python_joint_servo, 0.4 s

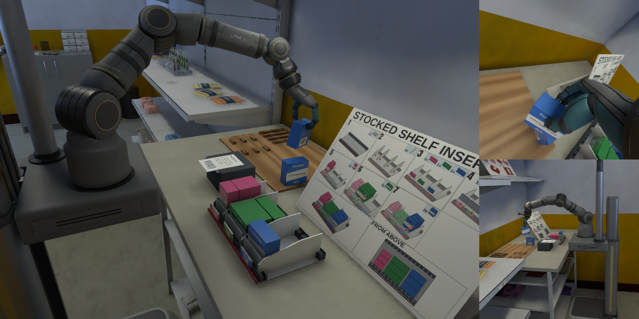R joints -38 49 -55 75 17 50 61, 616 -18 188, 8 15 -98, 44 -89 -10, 30, tips 13 18 104, 18 60 106, 4 60 105. Torso joints 577. Base. Camera 68 -730 495, 39 81 -44, 90 -42 3
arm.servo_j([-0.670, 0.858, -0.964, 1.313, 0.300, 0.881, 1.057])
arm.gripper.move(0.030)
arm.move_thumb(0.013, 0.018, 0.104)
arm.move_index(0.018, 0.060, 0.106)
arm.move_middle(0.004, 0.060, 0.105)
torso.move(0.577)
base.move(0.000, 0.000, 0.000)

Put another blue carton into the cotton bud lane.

arm.servo_j([-0.260, 0.471, -0.712, 1.643, 0.406, 0.765, 0.145])
arm.gripper.move(0.015)
arm.move_thumb(0.014, 0.027, 0.103)
arm.move_index(0.017, 0.054, 0.105)
arm.move_middle(0.004, 0.056, 0.104)
